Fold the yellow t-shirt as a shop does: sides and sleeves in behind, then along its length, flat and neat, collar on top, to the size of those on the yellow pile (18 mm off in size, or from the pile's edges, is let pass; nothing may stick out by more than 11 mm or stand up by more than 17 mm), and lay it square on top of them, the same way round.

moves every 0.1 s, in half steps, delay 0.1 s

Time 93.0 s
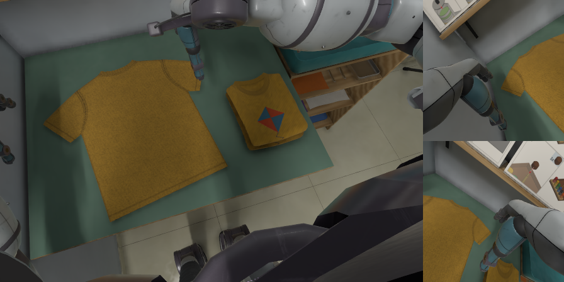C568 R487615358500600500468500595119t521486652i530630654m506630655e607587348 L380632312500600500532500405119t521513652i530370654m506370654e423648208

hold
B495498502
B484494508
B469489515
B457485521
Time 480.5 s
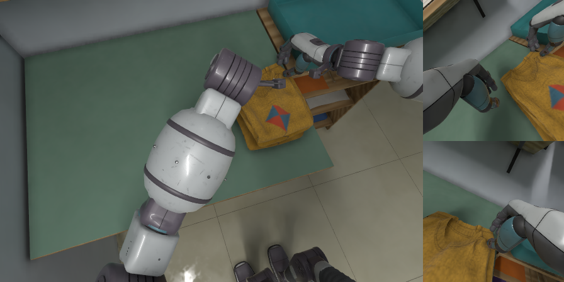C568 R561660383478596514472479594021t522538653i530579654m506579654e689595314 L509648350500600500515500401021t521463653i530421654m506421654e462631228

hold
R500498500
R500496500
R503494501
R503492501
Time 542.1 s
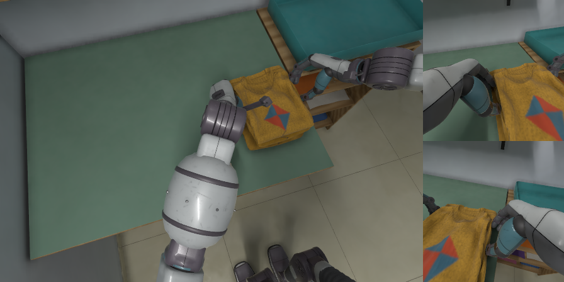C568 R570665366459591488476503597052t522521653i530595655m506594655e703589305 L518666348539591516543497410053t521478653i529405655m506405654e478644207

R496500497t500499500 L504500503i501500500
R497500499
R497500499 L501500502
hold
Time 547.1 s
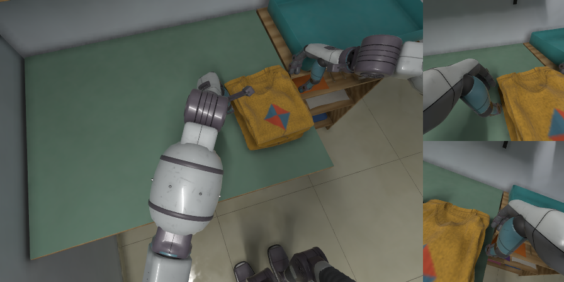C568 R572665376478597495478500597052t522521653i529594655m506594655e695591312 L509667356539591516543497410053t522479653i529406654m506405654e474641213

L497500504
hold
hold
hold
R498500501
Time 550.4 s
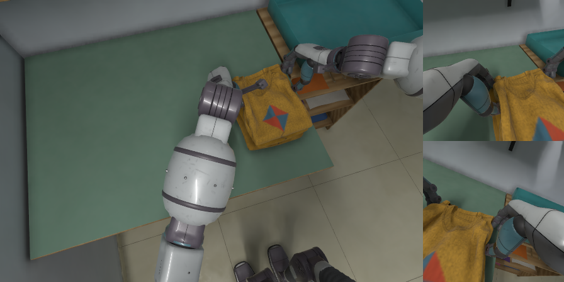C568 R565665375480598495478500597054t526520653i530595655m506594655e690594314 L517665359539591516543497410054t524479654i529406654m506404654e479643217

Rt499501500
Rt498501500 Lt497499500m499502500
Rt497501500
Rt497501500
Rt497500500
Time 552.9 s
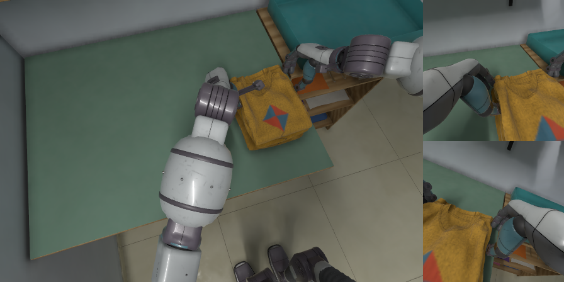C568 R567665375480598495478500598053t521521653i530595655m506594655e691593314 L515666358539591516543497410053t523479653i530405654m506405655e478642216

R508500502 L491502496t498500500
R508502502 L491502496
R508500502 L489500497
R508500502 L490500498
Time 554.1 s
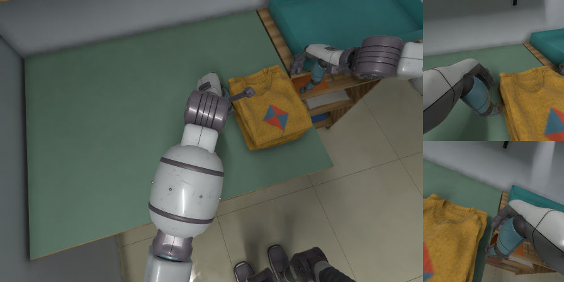C568 R573665374478597495478500598053t521521653i530595655m506594655e697590311 L509666353539591516543497410054t521479653i530405654m506405655e474641211

R511502487494498514500 L505502484
R513502486494500514500 L506500486
R511500487494500514500 L506500486e493498488
R510502488495500512500 L505502484
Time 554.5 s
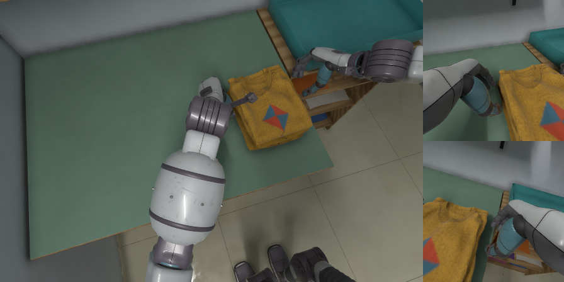C568 R575665371467594491477502597053t521521653i530595655m506594655e703587306 L511666350539591516543497410054t521479653i530405654m506405655e473642207

R506502490497500511500 L503500485
R506502490496498509500 L504500486
R506502490498498508500 L503500489
R505502493498500505500 L502502492
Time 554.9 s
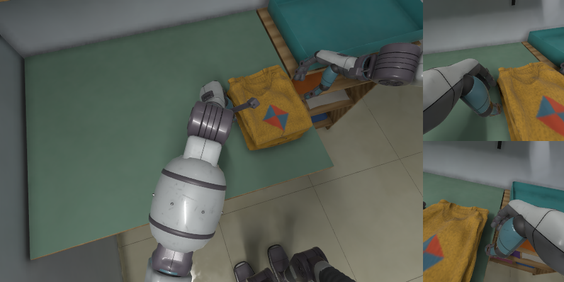C568 R576665369461591488476502597053t521521653i530595655m506594655e706586304 L511666347539591516543497410054t521479653i530405654m506405655e473642205

hold
L500500500
hold
Li500499501
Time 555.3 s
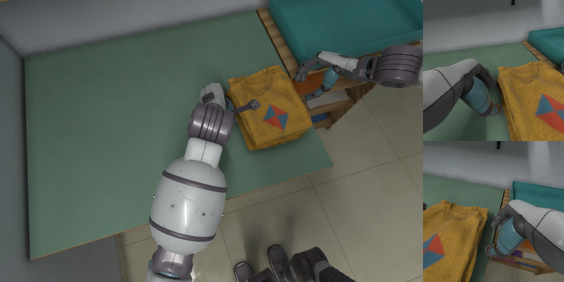C568 R576665368460591488476502597053t521521653i530595655m506594655e707586303 L512666346539591516543497410054t521479653i530405654m506405655e473642204

R499500498 L501498497502502499500t500504500i500496501m500496500
L502496495503504496500t500507500i500493500m500492500
R501500497 L502494492504504495500t500510500i500491500m500490500
R500500496 L502494490505504493500
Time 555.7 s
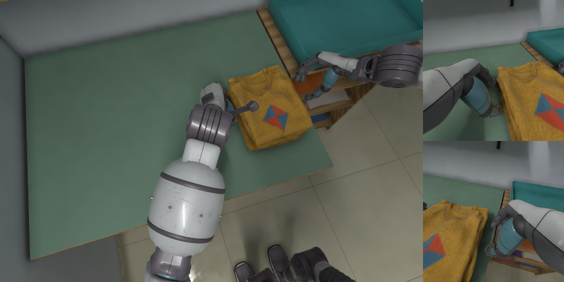C568 R576665368460591488476502597053t521521653i530595655m506594655e707586303 L512665345541590517541498409067t521486653i530398655m506398655e472641202

R502502495 L503492489505506493500
R502502495 L503490489505508493500
R503500496 L503492489505508493500
R502500495 L503494489507508492500
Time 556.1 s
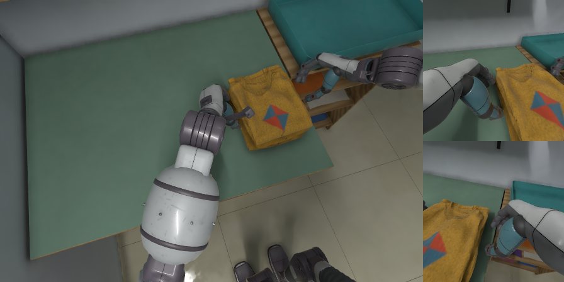C568 R577665367460591488476502597053t521521653i530595655m506594655e707586303 L513663343546587518537500407074t521490653i530395655m506394654e470640200

R502500495 L503494489509510491500
R502502495 L502492490508510489500
R502502495 L501490493508510489500
R502500495 L502492495509508491500
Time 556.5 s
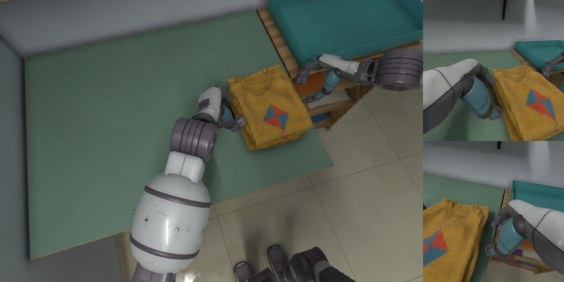C568 R577665365460591488476502597053t521521653i530595655m506594655e708586302 L514661341554582519529503404074t521490653i530395655m506394654e465637195

R502500495 L504492495509506491500
R502500495 L509492495508506489500
R503500494 L510492497510506488500
R503500494 L509494500510504490500
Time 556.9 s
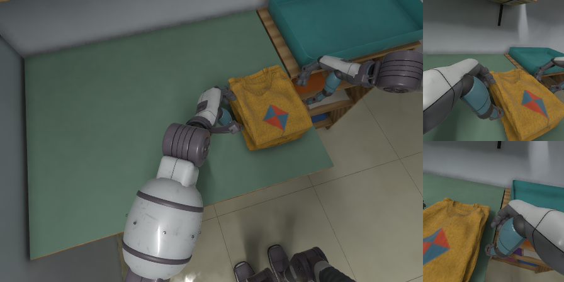C568 R577665364460591488476502597053t521521653i530595655m506594655e708586302 L516659340561576522525508404074t521490653i530395655m506394654e462636192

R501502493e503494501 L509496500509504491500
R501500493 L511498499509506491500
R501500493 L509502500505504493500
R501502493 L509508500
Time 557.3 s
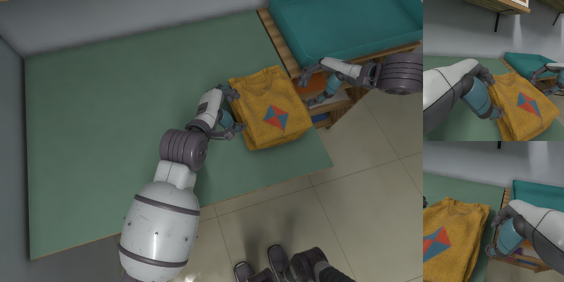C568 R578665363460591488476502597053t521521653i530595655m506594655e709585302 L518658340566571524523512403074t521490653i530395655m506394654e461635191

R501500493 L508510502
R503500494 L505510502
R503502494 L503510501
R501502493 L502510499
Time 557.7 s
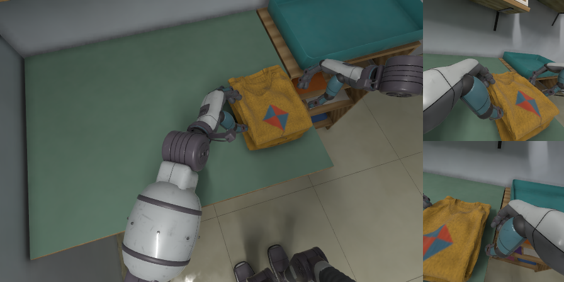C568 R578666361460591488476502597053t521521653i530595655m506594655e710585301 L519661340566571524523511403074t521490653i530395655m506394654e462635191

R501500493 L500508500
R502500495 L501508502
R502500495 L501508502
R502502495 L500508500
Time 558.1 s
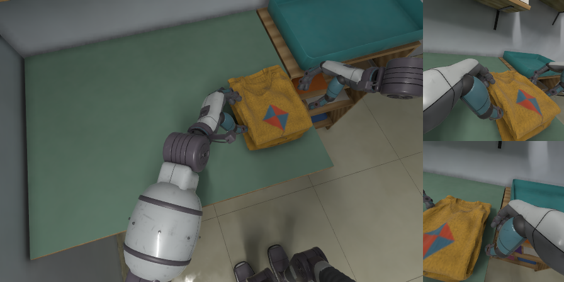C568 R578666360460591488476502597053t521521653i530595655m506594655e710585300 L519663341566571524523511403074t521490653i530395655m506394654e463636191

R502500495 L500508500
R502500495 L500508500
L500506500
R501500497 L500504500
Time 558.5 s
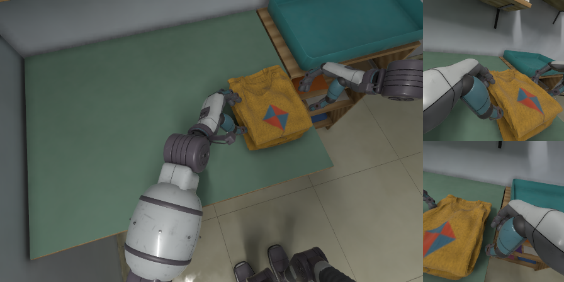C568 R579666359460591488476502597053t521521653i530595655m506594655e710585300 L519664341566571524523511403074t521490653i530395655m506394654e463636191

R501500497 L500504500
R501500497 L502504499
R501500497 L502504499
hold
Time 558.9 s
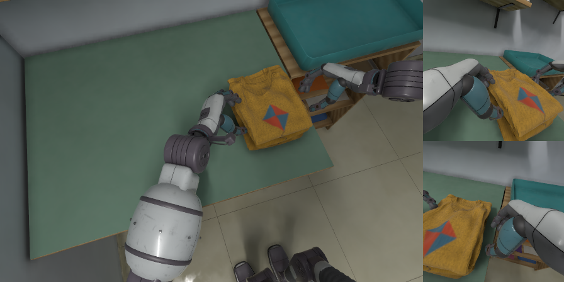C568 R579666358460591488476502597053t521521653i530595655m506594655e711584299 L519665341566571524523512403075t521490653i530395655m506394654e463636191

L500502500500500500500
Lm499500500
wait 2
R497500499
R495500498
R495500498
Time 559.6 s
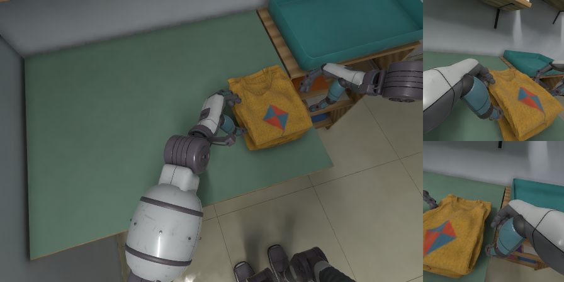C568 R578666358460591488476502597053t521521653i530595655m506594655e710585299 L519665340566571524523512403075t521490653i530395655m506394654e463636190

R495500498 L501502502
R492500498
R492500498
R492500498 L503502501
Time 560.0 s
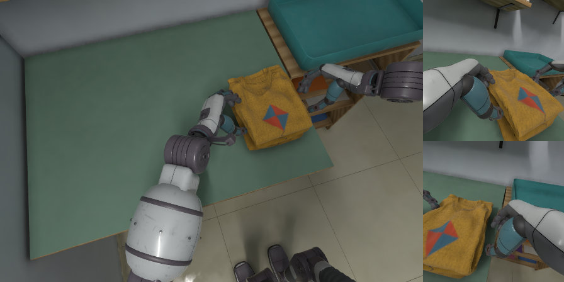C568 R577666357460591488476502597053t521521653i530595655m506594655e710586300 L519665341566571524523512403075t521490653i530395655m506394654e463636190

R492500498
R492500498 L503502501m500500501
R495500498 L505502502
R495500498
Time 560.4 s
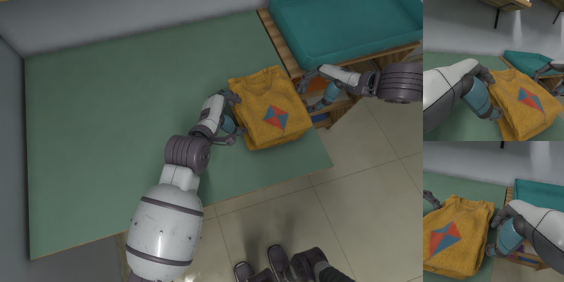C568 R575666357460591488476502597053t521521653i530595655m506594655e709587300 L519665341566571525523512403075t521490653i530395655m506395654e463636191

R495500498 L505502502
R493500499 L508500502
R493500499 L508500502
R492500498 L508502502
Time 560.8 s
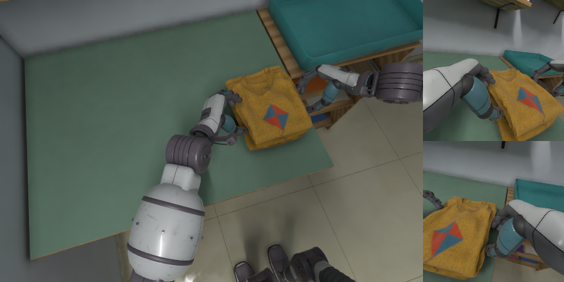C568 R575666357460591488476503597053t520521653i530594655m506594655e708587300 L520665341566571525523512403075t521490653i530395655m505395655e464637191

R492500498 L510502502
R491500496t503501500 L510502502m501499501
R489500497 L511502503
Rt505501500 L511504503
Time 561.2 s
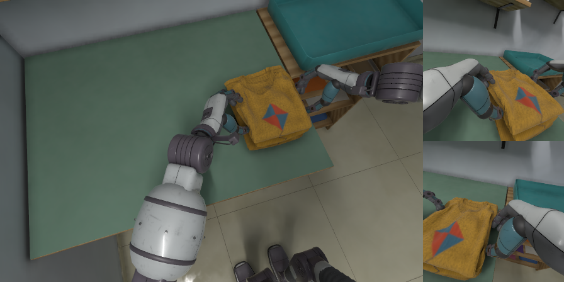C568 R574665356460591488476502597053t519521653i530594655m506594655e708588300 L521665341566571525524512404075t521490653i530395655m505394655e465637191

R493502499i500501500 L511504503m502500500
Rt506501500 L513504502
R495502498t507502500
R495502498
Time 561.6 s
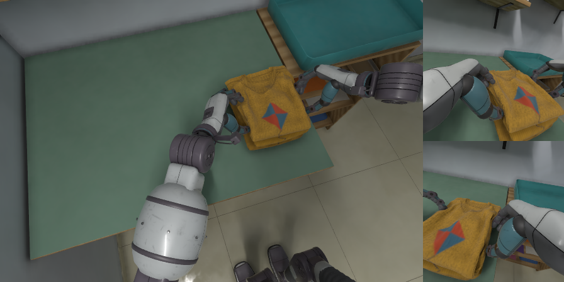C568 R573665356460591488476502597053t519520653i530594655m506594655e708588300 L522665342565571525524512404075t521490653i530395655m506393654e466638191

hold
hold
Lm499501501
Rt500500501
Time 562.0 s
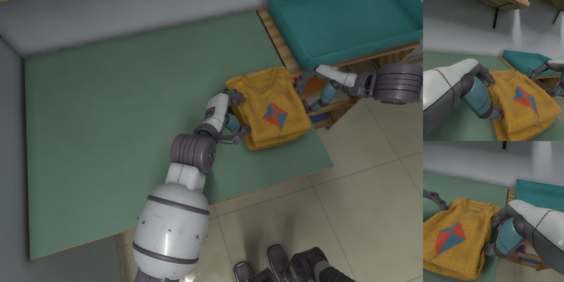C568 R573665356460591488476502597052t525522653i530595655m506594655e707589300 L523665342566571525523512403075t521490653i530395655m507393654e466638192

Rt499500501
Rt498500501 Lm499501500
hold
Rt498499500 Lm499502500
Rt498499500 Lt500496500i500504500m499505500
R501502502t497499499 L500502500t500493500i500507500m499508500
R503502501 Lt500489500i500510500m500511500
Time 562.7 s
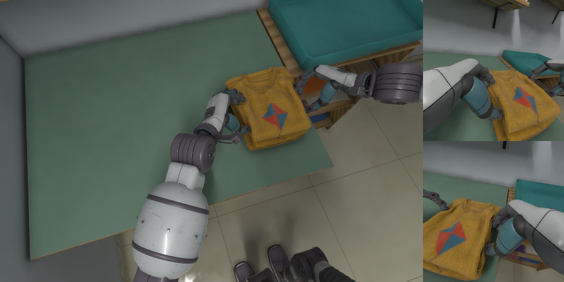C568 R573665356460591488476503597052t523522654i530595655m506594655e707588300 L523665342566571525523512403073t521489653i530397655m506395655e465638192

R504502503 L500500500t501493499i499504499m500503499
R504500503 L499500498t501484498i499510499m500507499
R504500503 L499498498t502475496i499516498m500510498
R505498502 L497498499m500511498
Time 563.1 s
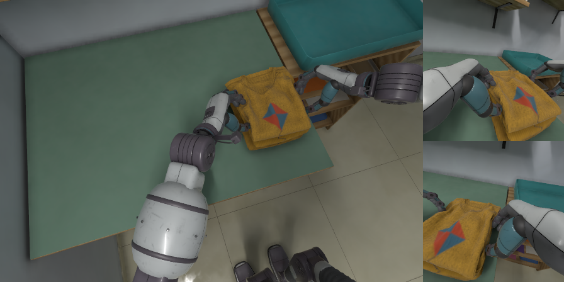C568 R573665356460591488476503597053t521521653i530595655m506594655e708588300 L522665342566571524523512403055t522478653i530405654m506400654e465637192

R505500502t501500500 L496498500i500511498m500510499
R505500502 L495496498t499499500i500504499m500507500
R508500502 L494494497t499505502i501500501
R508500502 L492494498t499508503i501497502m499501501
